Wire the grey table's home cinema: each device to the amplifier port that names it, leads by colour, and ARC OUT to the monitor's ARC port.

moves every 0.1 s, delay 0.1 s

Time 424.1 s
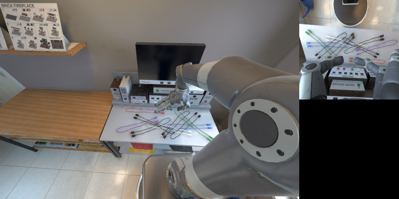C547 R542631351500600500400500505028t500473658i530624658m500525660r470624658e538520261

R499500500
hold
hold
hold
hold
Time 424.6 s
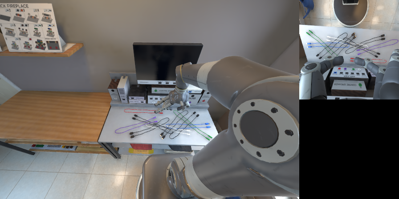C547 R542631351500600500400500504028t500473658i530624658m500525660r470624658e538520261

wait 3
R500501501500501500500t500499500m500499500
R500509505499504499500t500503500m500496500
R499520509497507498500
R498531516496510497500t500502499m500496498
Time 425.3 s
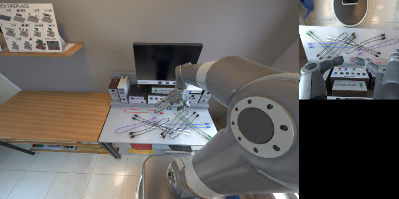C546 R542634352501600498400501509026t500474658i530624658m500523660r470624658e538521268

R498540520495513497500t500509496i500498501m500486493r500498501
R499545522495514497500t500501500i500501499m500497499r500501499
R499547523495515497500t500507497i500499501m500489495r500499501
R498547523495515497500t500498502i500505496m500507504r500505496
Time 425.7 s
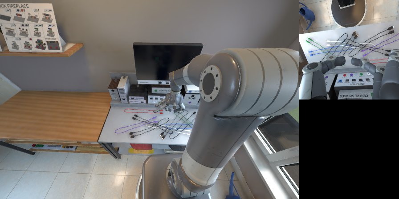C547 R541652361505599489404508528012t500479656i530620661m500514657r470620661e535525293

R498547523495515497500
R499547523495515497500
R499548523495515498500
R499548523495515499500
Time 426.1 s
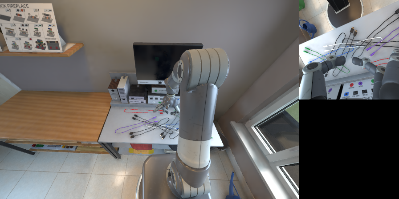C547 R541673371506597478414516548019t500478658i530623659m500520660r470623659e532539318

R499548523494514499500
R499548523495514500500
R499547522495513500500
R499543520496512500500
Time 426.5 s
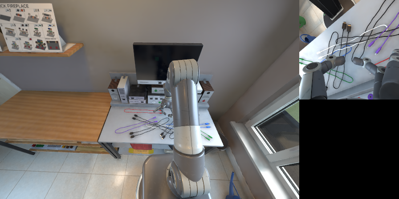C547 R540695380501595468427522564020t500477658i530623659m500520660r470623659e532558339

R499538517497510500500
R500529511498507500500
R501521505e499519511
R500517501501501501500e499512506
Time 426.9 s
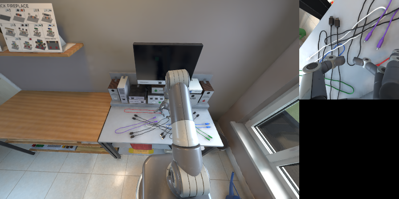C547 R540710386497593462436527572020t500477658i530623659m500520660r470623659e532573348

R500516499
R502511492
R502504483
R502501478
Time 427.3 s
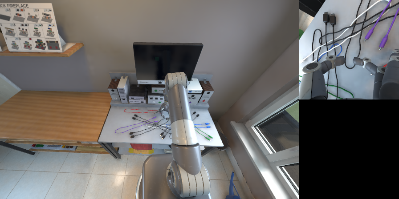C547 R540716384496593463436526572020t500477658i530623659m500520660r470623659e532573348

R502500477r500502498
R503500477
R503499478
R502497479
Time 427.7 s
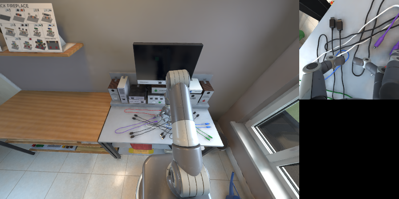C547 R541716374496593464436525572020t500477658i530623659m500520660r470623659e533568346

R501492483r500503497
R500482493501500500500
R497473506503499499500
R490475522509498498500
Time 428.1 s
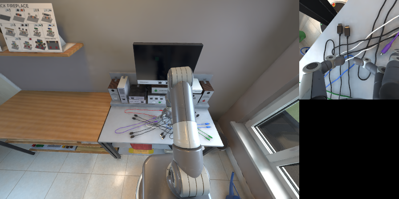C547 R542710369496594465436524573021t500477658i530623659m500520660r470623659e533560340

R482483536515496498500
R478491542518495498500
R479496543520495498500
R481499538518496499500
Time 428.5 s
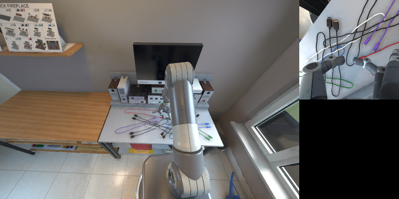C547 R534704385501599487432510572021t500477658i530623659m500520660r470623659e527555336

R484501531515497499500
R490506520510498499500
R496509509505499500500
R499507502503499500500
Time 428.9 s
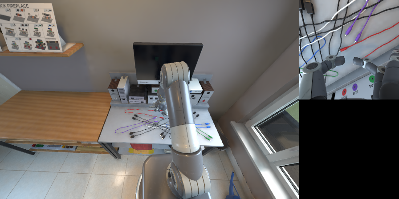C547 R528705397502600506429498570021t500477658i530623659m500520660r470623659e524556336

hold
hold
hold
hold
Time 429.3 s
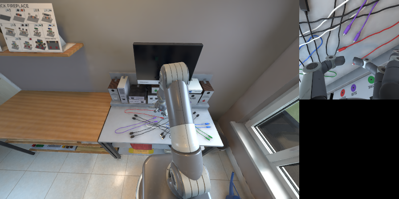C547 R528706397502600508428496570021t500477658i530623659m500520660r470623659e524556336

hold
R500501499500507500500
R500503498500516500500
R501504496500524500500e482504500
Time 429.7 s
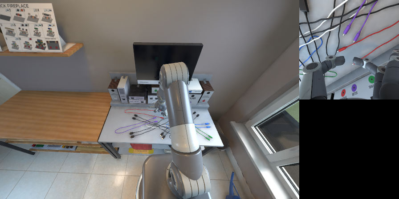C547 R528706397503600508434496575021t500477658i530623659m500520660r470623659e522556336

R502504495500529500500e479505499
R501505495500533500500
R501506494500534500500
R501506495500534500500
